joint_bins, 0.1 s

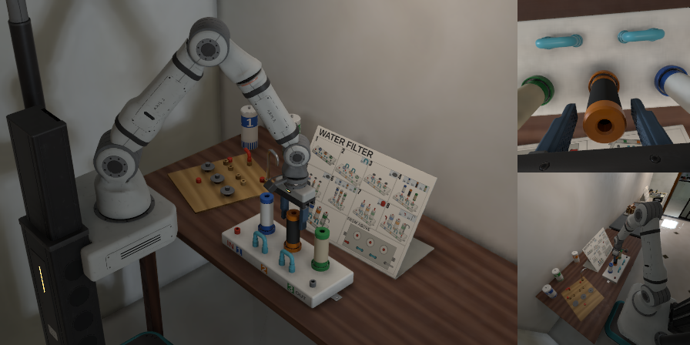R joints 42 33 117 0 30 -42, 406 -307 137, -1 1 -100, -1 100 1, 60. Torso joints 538. Base. Camera -796 -1515 1375, 56 63 -54, 75 -67 0

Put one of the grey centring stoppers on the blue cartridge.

128 124 128 128 132 128 138 128 128 128 128
